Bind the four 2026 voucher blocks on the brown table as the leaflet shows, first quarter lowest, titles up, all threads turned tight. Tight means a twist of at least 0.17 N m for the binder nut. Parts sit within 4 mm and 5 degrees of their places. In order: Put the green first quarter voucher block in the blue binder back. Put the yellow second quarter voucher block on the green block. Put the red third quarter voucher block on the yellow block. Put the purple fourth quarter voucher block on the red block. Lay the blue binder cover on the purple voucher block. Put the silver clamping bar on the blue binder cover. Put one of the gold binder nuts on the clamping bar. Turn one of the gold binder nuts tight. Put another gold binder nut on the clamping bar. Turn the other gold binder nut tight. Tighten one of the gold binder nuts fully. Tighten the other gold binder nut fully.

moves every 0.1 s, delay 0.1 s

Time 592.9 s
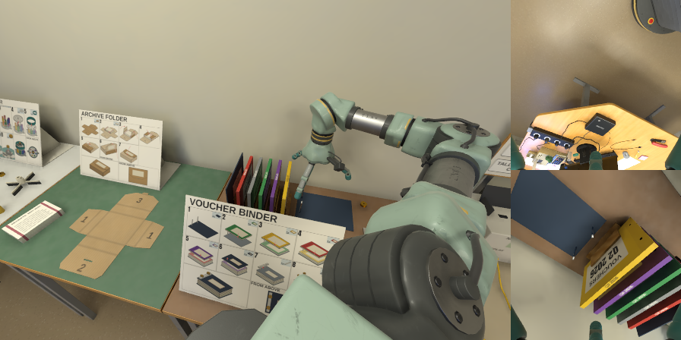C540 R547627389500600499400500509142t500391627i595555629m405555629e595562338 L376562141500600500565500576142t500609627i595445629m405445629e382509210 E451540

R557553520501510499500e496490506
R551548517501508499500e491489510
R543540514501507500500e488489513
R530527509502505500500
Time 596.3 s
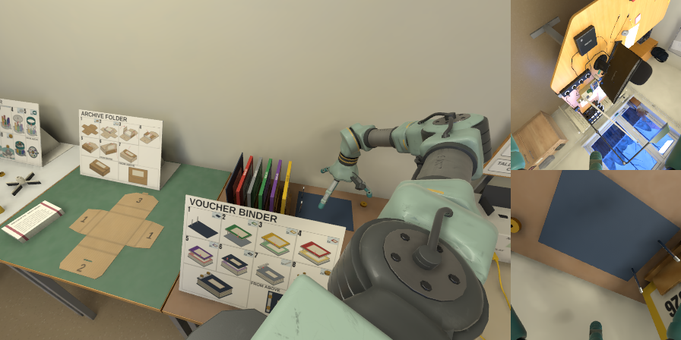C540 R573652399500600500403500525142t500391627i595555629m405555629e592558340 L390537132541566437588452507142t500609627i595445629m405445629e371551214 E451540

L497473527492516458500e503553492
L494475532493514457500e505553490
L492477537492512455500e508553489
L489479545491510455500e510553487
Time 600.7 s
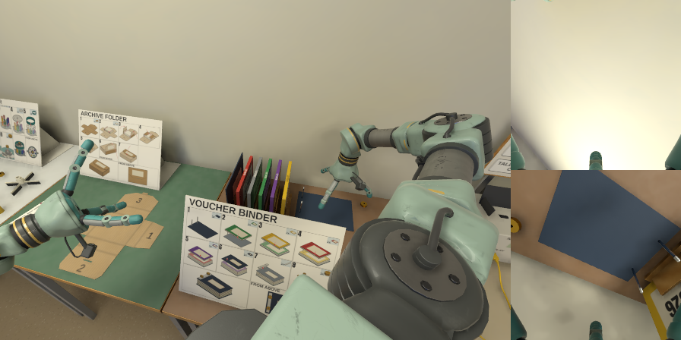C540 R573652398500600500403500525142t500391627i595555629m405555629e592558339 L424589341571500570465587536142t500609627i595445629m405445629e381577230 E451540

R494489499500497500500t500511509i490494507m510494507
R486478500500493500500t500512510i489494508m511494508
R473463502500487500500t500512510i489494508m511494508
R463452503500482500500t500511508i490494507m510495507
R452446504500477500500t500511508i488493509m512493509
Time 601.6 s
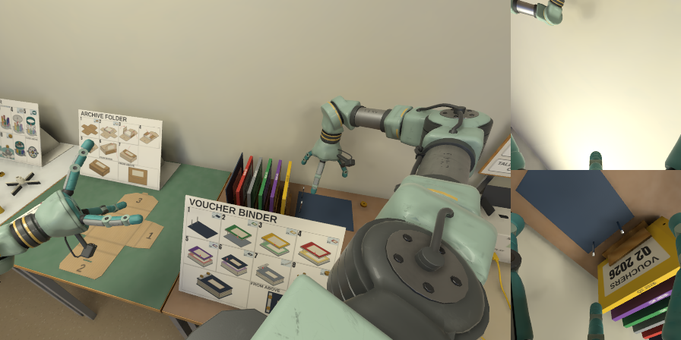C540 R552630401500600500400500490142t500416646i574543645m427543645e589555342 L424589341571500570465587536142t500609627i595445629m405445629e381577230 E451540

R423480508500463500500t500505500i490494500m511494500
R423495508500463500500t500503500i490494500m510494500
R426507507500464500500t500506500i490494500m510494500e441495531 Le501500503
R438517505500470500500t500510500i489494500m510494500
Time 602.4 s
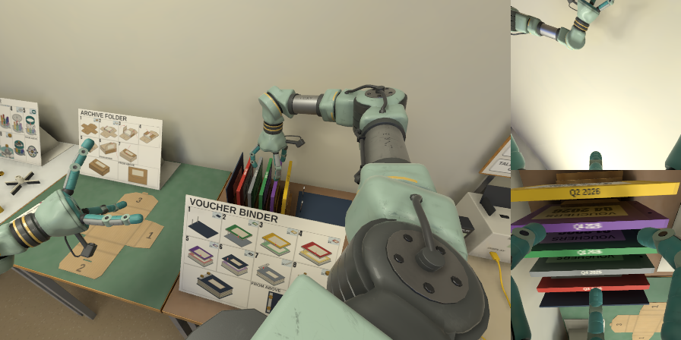C541 R510628405501600500431500427100t500436647i548528647m452527647e561553358 L425589341571500570465587535142t500609627i595445629m405445629e381576229 E451540

Rt500509500i490494500m510494500
Rt500510500i490494500m510494500
Rt500510500i490494500m510494500
Rt500510500i490494500m511494500
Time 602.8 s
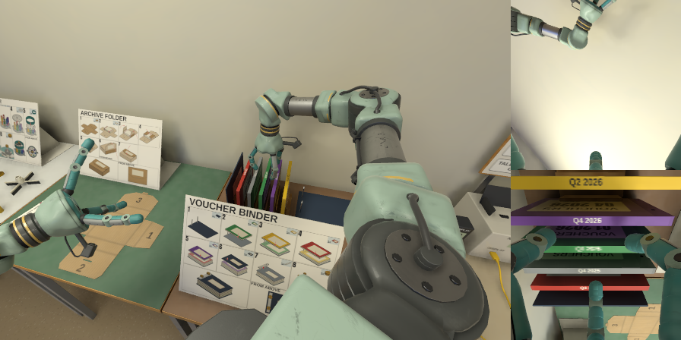C541 R509629406500600500433500426075t500447647i536521647m464520647e560553359 L424588341571500570465587536142t500609627i595445629m405445629e381576230 E451540

Rt500512500i489494500m511494500
R500497497t500512500i489494500m511494500
Rt500512500i495497500m505497500
Rt500513500i495497500m504497500
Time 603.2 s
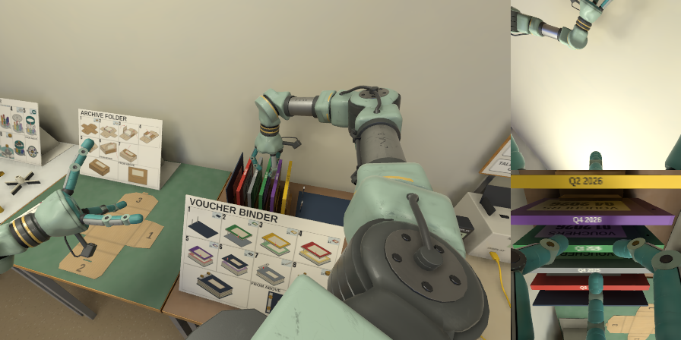C541 R509629406500600500433500426047t500461647i524514647m477513647e560553359 L424589341571500570465587535142t500609627i595445629m405445629e381576230 E451540

Rt500513500m502499500
R500497498t500503499i495497498m505497498
Rt500511495i483490492m517491492
Rt500504499i496498499m504498499
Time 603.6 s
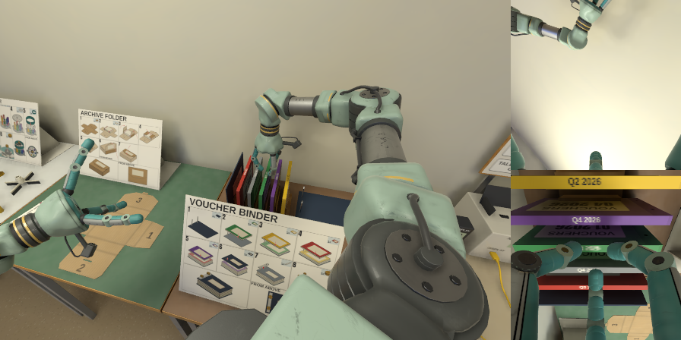C541 R509629405500600500433500426030t500474647i519511647m481511647e560553359 L424589341571500570465587536142t500609627i595445629m405445629e381576230 E451540

Rt500512496i490494495m510494495
Rt500498503i509505504m491505504
Rt500498502
hold
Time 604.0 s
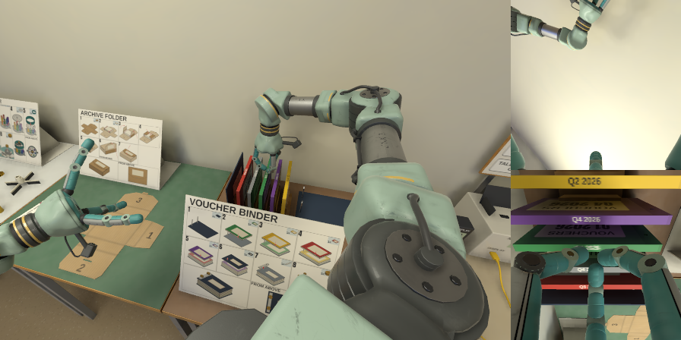C541 R509629405500600500433500426010t500483644i510506643m490506643e560553359 L424589341571500570465587536142t500609627i595445629m405445629e381576230 E451540

hold
R500500498
R500508499
R500516500
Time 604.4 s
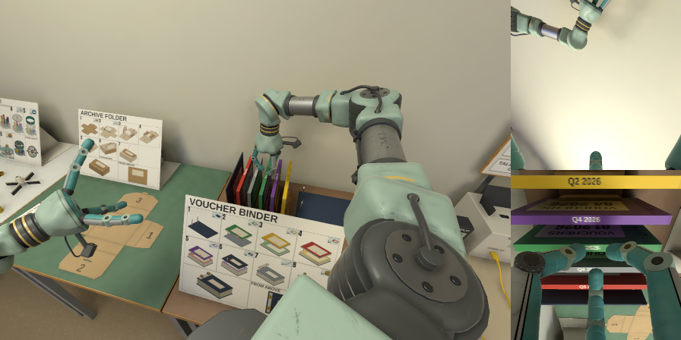C541 R509629405500600500433500426027t500479646i518511646m482511646e560553359 L424589341571500570465587536142t500609627i595445629m405445629e381576230 E451540

R500523500
R500524500500501501500
R500521499
R501516499
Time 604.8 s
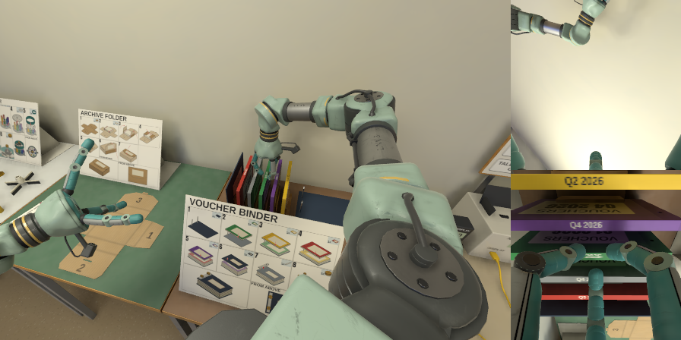C541 R509636406500600500433500426027t500479646i519511646m482511646e558555359 L424589341571500570465587535142t500609627i595445629m405445629e381576230 E451540

R500509499
R500504498
hold
hold
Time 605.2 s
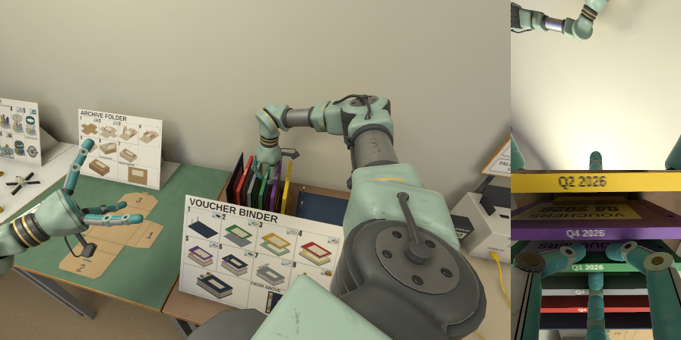C541 R509640406499600500432499427027t500479646i519511646m482511646e557557359 L424589341571500570465587536142t500609627i595445629m405445629e381576230 E451540

hold
Rt500502500i498499500m505497500
Rm513493496
hold
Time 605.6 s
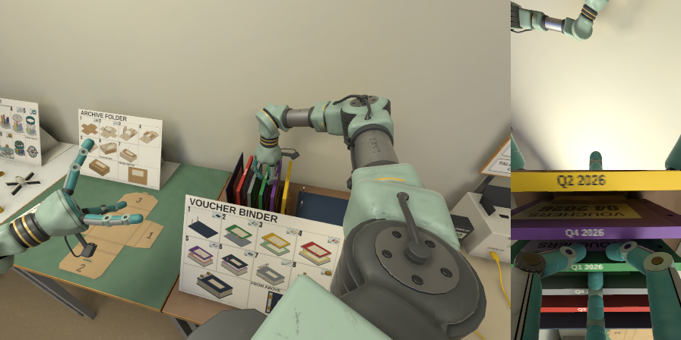C540 R508640406499600500432499427024t500479646i518510647m483509646e558557359 L424589341571500570465587536142t500609627i595445629m405445629e381576230 E451540

Rt500501500
Rt500502500i497500500
Rt500503500i496500500
Rt500504500i495500500
Ri494500499
Rt500504499
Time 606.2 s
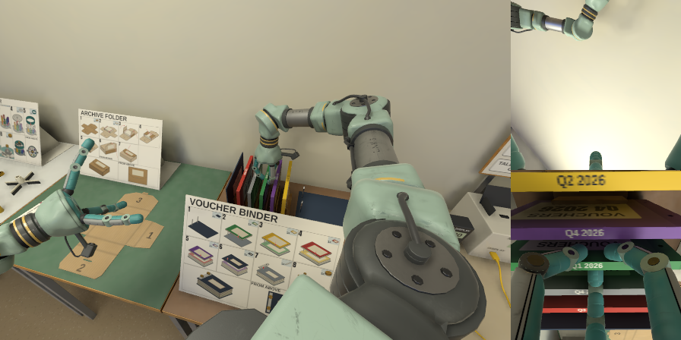C541 R509640406499600500432500427019t500481647i516509647m487507646e557557359 L424589341571500570465587536142t500609627i595445629m405445629e381576230 E451540

Rt500503498i494501498
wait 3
R501488499 L500497497
R501475499 L501496495
R500456499
R499442498
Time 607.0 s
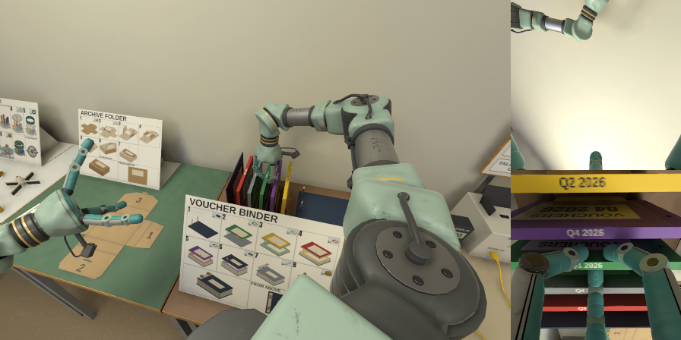C541 R509638406500600500432500427018t500482646i516509647m487507646e558557359 L424588341571500570465587535142t500609627i595445629m405445629e381576229 E451540

R500436497
R500438497
R500449498
R500461498
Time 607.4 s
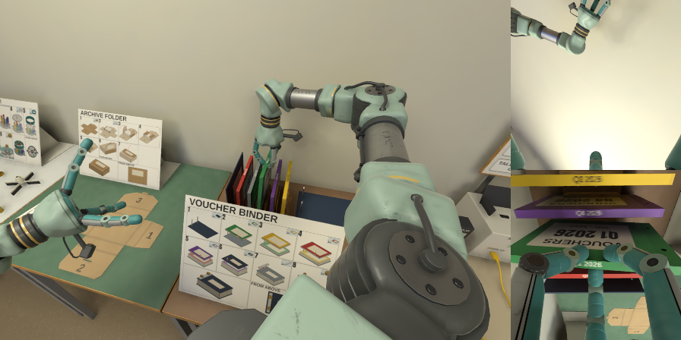C541 R509620406499600500432500427018t500482646i515509647m487507646e561551358 L425588340571500570465587536142t500609627i595445629m405445629e380576229 E451540

R500477499
R500487498
hold
hold
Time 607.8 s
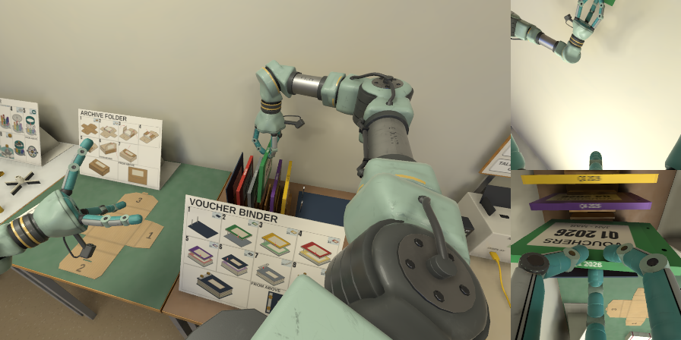C541 R509611406499600500432500427018t500482646i515509647m487507646e562548358 L425588340571500570465587536142t500609627i595445629m405445629e380576229 E451540

hold
hold
hold
L500498497
L500497496
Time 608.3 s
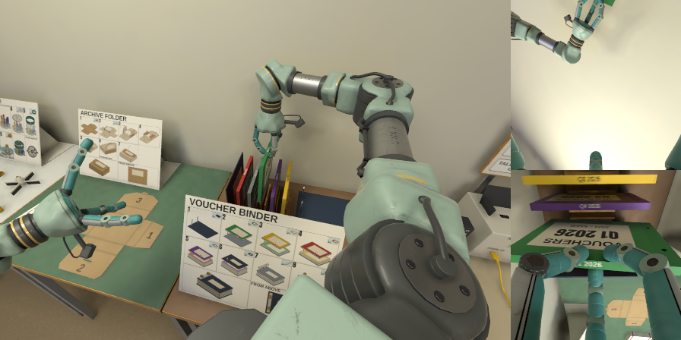C541 R509611406500600500432500427018t500482646i515509647m487507646e562547358 L425588340571500570465587536142t500609627i595445629m405445629e380576229 E451540

hold
hold
hold
R500496498
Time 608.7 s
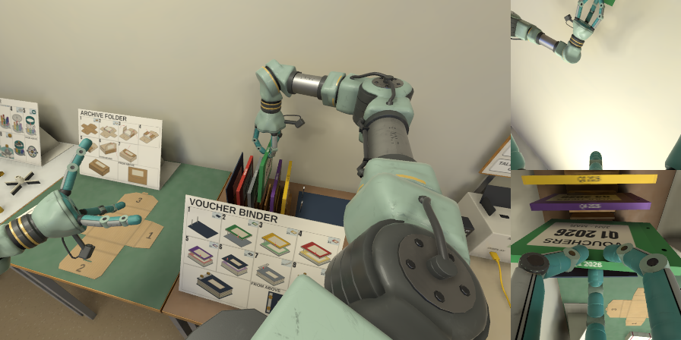C541 R509611406500600500432500427018t500482646i515509647m487507646e562547358 L424588340571500570465587535142t500609627i595445629m405445629e380576228 E451540

R500489498
R499478497500499500500
R497464496e492484502
R494453494500498500500
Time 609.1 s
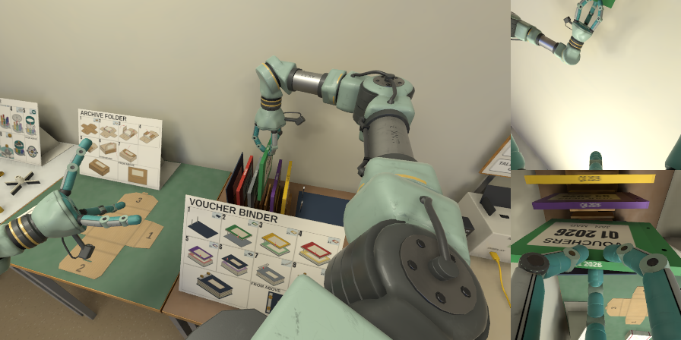C541 R509607406499600500432499426018t500482646i515509647m486507646e562547358 L424588340571500570465587535142t500609627i595445629m405445629e380576228 E451540

R485442489500494500500
R474436482500490500500
R461437473500485500500
R452442466501482499500
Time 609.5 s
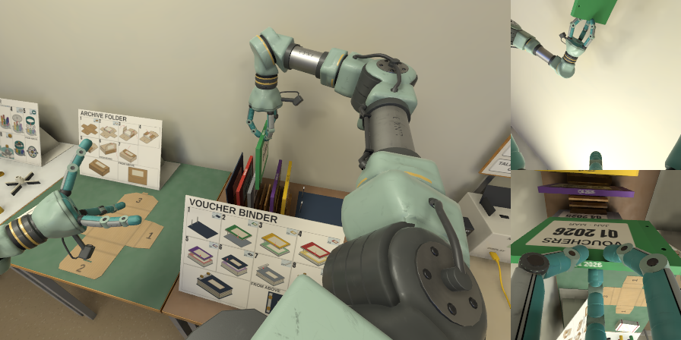C541 R503590403499600500438499422018t500482646i515509647m486507646e559540358 L424588340571500570465587536142t500609627i595445629m405445629e380576228 E451540

R446451460501479499500
R442458457500477500500
R440465455500476500500
R438470454500475500500
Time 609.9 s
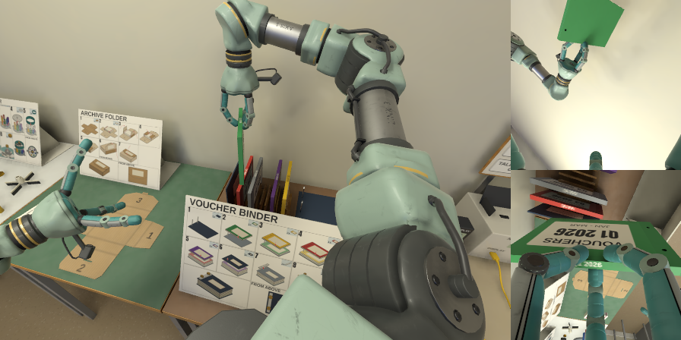C541 R486575391500600500458500409018t500482646i515509647m486507646e550530358 L424588340571500570465587536142t500609627i595445629m405445629e380576228 E451540

R437475452500474500500
R436480451500474500500
R435485450500474500500
R434490451500474500500
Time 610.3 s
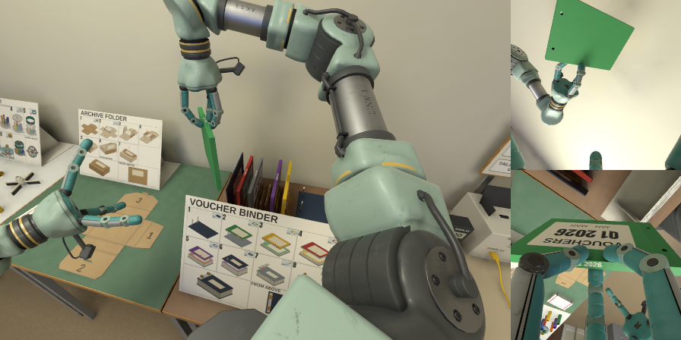C541 R465567376500600501486501401018t500482646i515509647m486507646e535523358 L425588340571500570465587536142t500609627i595445629m405445629e380576228 E451540

R435497453500475501500
R438504456499476501500
R448510464499480501500
R459512472500484501500
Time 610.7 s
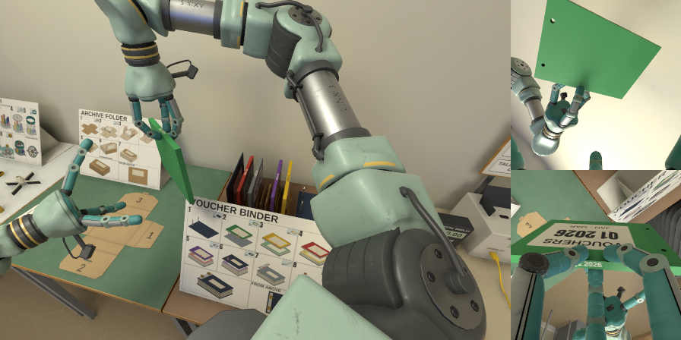C540 R444567361500600500514500401018t500482646i515509647m486507646e516520356 L425588340571500570465587536142t500609627i595445629m405445629e381576229 E451540

R475509483500490500500
hold
R497500496
hold
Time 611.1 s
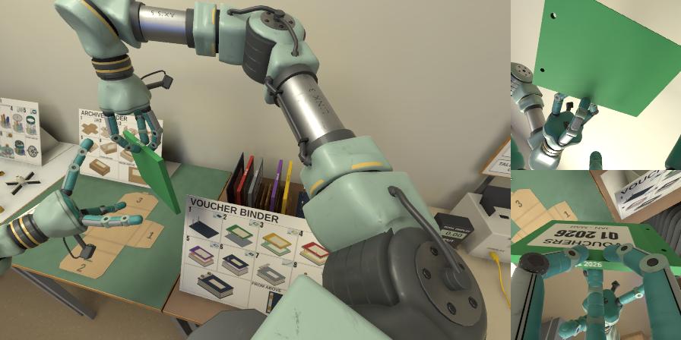C540 R436570356500600500525500403018t500482646i515509647m486507646e506521354 L425588340571500570465587536142t500609627i595445629m405445629e381576228 E451540

R501498498500500501500 L501498498
hold
hold
L511500506497500497500
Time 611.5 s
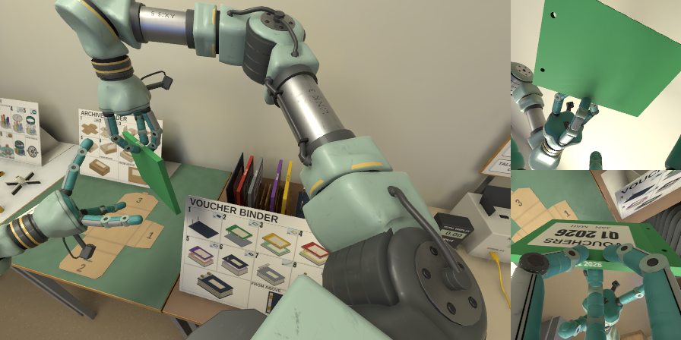C541 R436571356500600500525500403018t500482646i515509647m486507646e506521354 L425588340571500570465587536142t500609627i595445629m405445629e381576228 E451540

L521501515495500495500
L531502523494501493500
L533502527494501494500
L531501526496500495500
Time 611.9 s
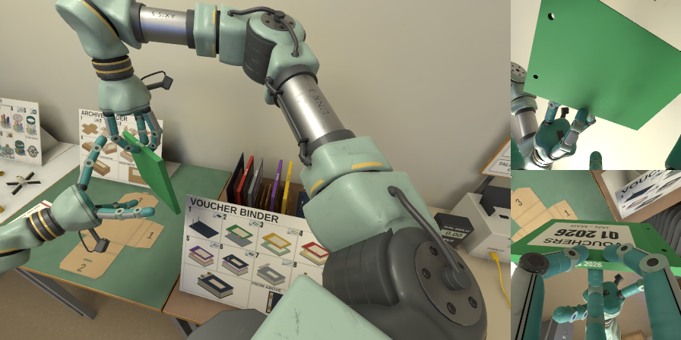C540 R436571356500600500525500403018t500482646i515509647m486507646e506522354 L431589345572500570470590531142t500609627i595445629m405445629e383576233 E451540

L527499522
L517498513
L509498505500500500500
hold
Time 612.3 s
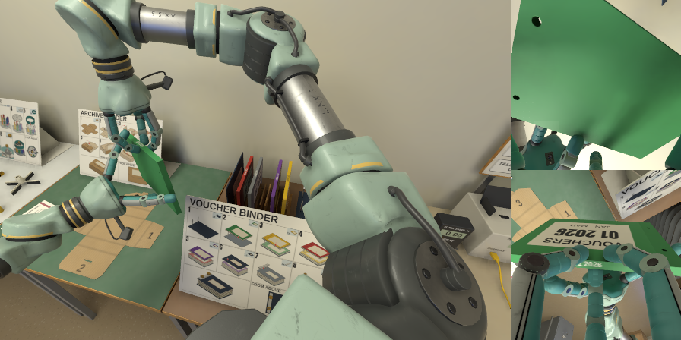C541 R436571356500600500525500403018t500482646i515509647m486507646e506521354 L439589352572499570473592529142t500609627i595445629m405445629e389577241 E451540

L501498498
hold
hold
hold
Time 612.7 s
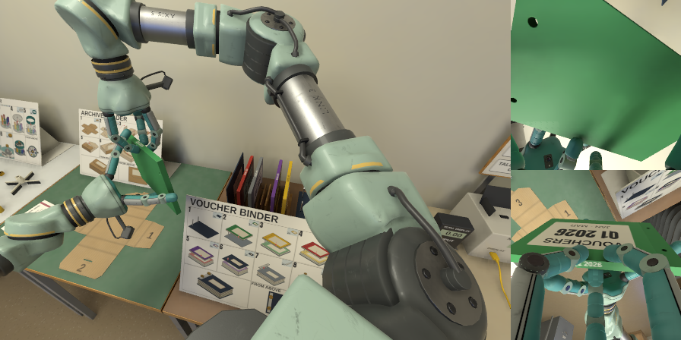C541 R436571356500600500525500403018t500482646i515509647m486507646e506521354 L439589353572499570473592529142t500609627i595445629m405445629e389577242 E451540

Lt500495504i496502503m504502503
Lt500488510i489507508m511507508
Lt500488510i489507508m511507508
Lt500488510i490506508m510506508
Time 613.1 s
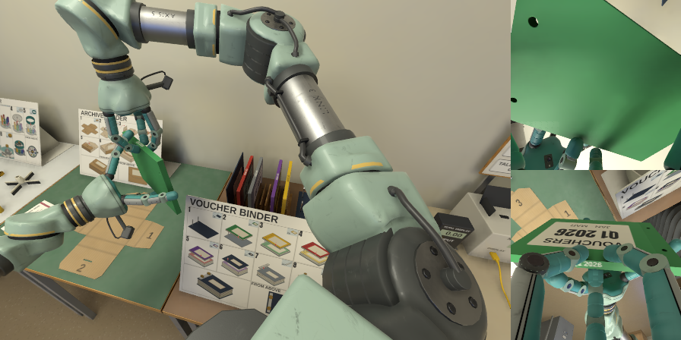C541 R436571356500600500525500403018t500482646i515509647m486507646e506522354 L439589353572500570473592529142t500601633i589449634m411449634e389577242 E451540

Lt500489508i491505507m509505507
Lt500489507i489506508m511506508
Lt500501499i488507508m501501501
Lt500497501i495503503m507505504
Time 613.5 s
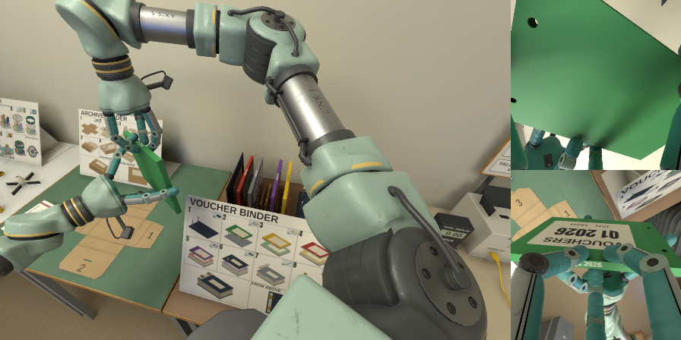C541 R436570356500600500525500403018t500482646i515509647m486507646e506521354 L439589353572499570473592529142t500593641i581454641m417451639e389577242 E451540

Lt500489504i487507505m517511508
Lt500481507i481509506m527516511
Lt500481507i479510507m526517511
hold
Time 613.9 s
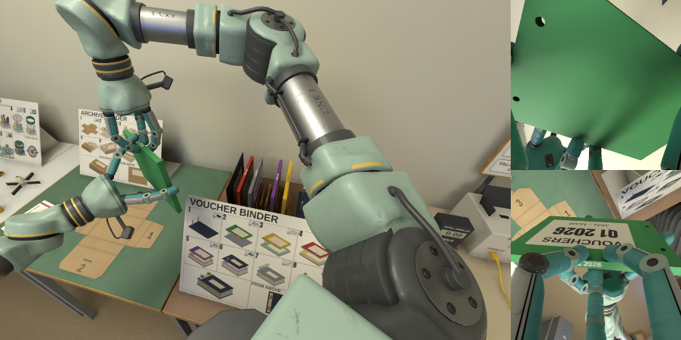C541 R436571356500600500525500403018t500482646i515509647m486507646e506521354 L439589353572499570473592529142t500591641i576457642m420452639e389577242 E451540

Lt500482507m525519511
Lm524519510
Li481508506
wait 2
Rt500499500i501500500m504498498 Lt499482506i482507506m523520510
Rt500501500i501500500m501500500
Rt500499500i501501500m499501500
Rt500498500i502502500m497502500
Rt500497500i503503500m497502500 Lt499481507i484507506m524520510
Rt500492500i507505500m492505500
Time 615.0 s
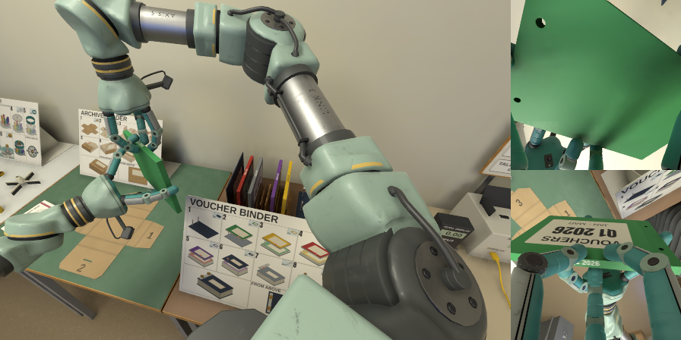C541 R436570356500600500525500403022t500480647i517509647m485508647e506521354 L439589353572499570473592529142t500592640i575457642m419454639e389577242 E451540

R500499498t500482499i513508500m486509500 Lt499481507m524520510
Rt500476499i519511500m480513500 Lt498480507i485506506
Rt500475500i523513500m477514500 Lt498480507
Rt500475500i524514500m475515500 Lt498480507m524520510
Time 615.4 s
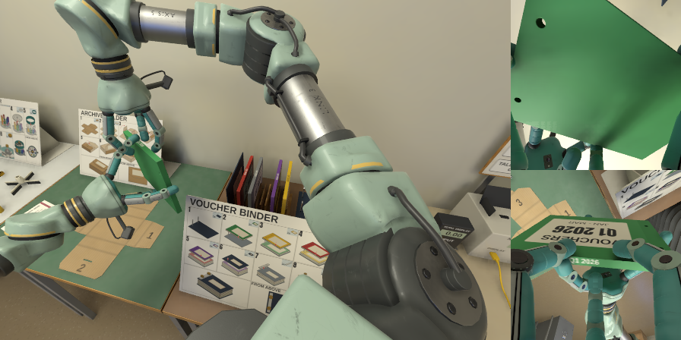C541 R436570356500600500525500403052t500463646i528517647m472516647e506521354 L439589353572499570473592529142t500592640i575457643m419454639e389577242 E451540

Rt500475500i525514499m475515499 Lt498480507i486506505
Rt500476500i524514499m475515499 Lt498480508m524521510
Rt500475497i524514497m476514497 Lt498480508i487506505
Rt500475492i524514492m476514492 Lt498479508
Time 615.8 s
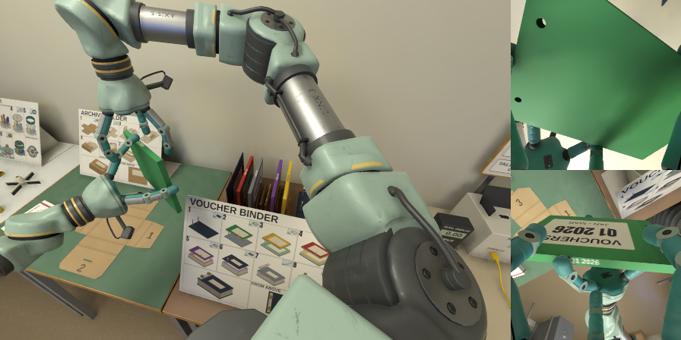C541 R436570356500600500525500403118t500431647i558533647m443533647e506521354 L439589353572499570473592529142t500592640i575457643m419454639e389577242 E451540

Rt500476488i524514487m476514487 Lt498479508i488505505
Rt500476484i523513484m477513484 Lt498478508i489505504
Lt498478508
Rt500490491 Lt497478508i489505504
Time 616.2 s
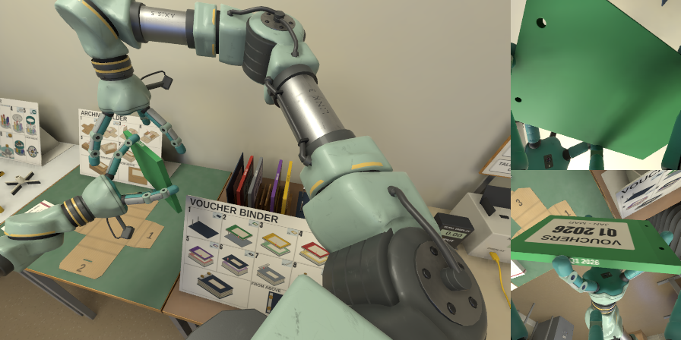C541 R436570356500600500525500403142t500400635i586550636m414550636e506521354 L439589353572499570473592529142t500592640i575457643m418455639e389577242 E451540

Lt497478508i490505504
Lt497478508
R501492498 Lt497478508i491505504m525521510
R501480498 Lt497477508i491504504
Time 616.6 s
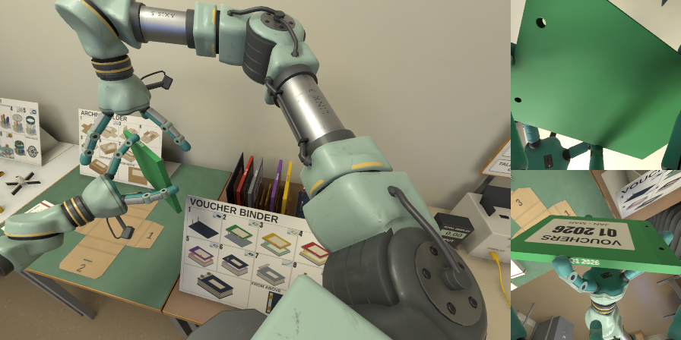C541 R436570356500600500525500403142t500391627i595555629m406554630e506521354 L439589353572499570473592529142t500592640i575457642m418455639e389577242 E451540

R503465497 Lt497477508
R508451496498501501500 Lt497477508i491504504
R520446495493504503500 L505492495499501497500t497477508m524522510
R535449494487508505500 L511482491498503491500t497477508i492503503
